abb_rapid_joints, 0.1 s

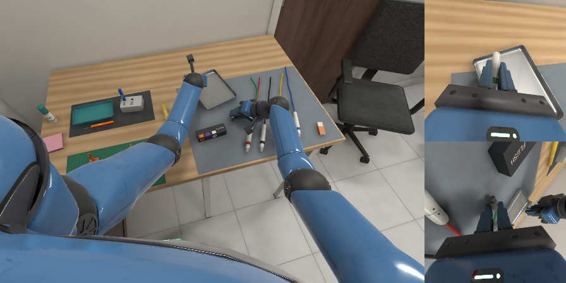R joints -19 41 42 42 -59 -3, 679 123 27, 22 68 -70, -22 73 64, 14. L joints 6 37 51 -16 -38 -159, 806 337 49, 74 26 -62, 33 -94 0, 17. Torso joints 703. Camera 97 22 752, 50 17 -85, 32 -95 0
T_ROB_R: MoveAbsJ [-18.8,41.5,41.9,41.6,-59.4,-3.0], vmax, fine, tool0;
T_ROB_R: g_MoveTo 14.4;
T_ROB_L: MoveAbsJ [6.4,36.9,51.0,-16.4,-38.0,-158.8], vmax, fine, tool0;
T_ROB_L: g_MoveTo 16.6;
Set_torso [702.6];

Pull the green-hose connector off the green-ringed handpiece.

T_ROB_R: MoveAbsJ [-18.8,41.6,41.6,41.7,-59.3,-3.2], vmax, fine, tool0;
T_ROB_R: g_MoveTo 0.0;
T_ROB_L: MoveAbsJ [6.4,37.0,50.5,-16.4,-37.6,-158.7], vmax, fine, tool0;
T_ROB_L: g_MoveTo 0.5;
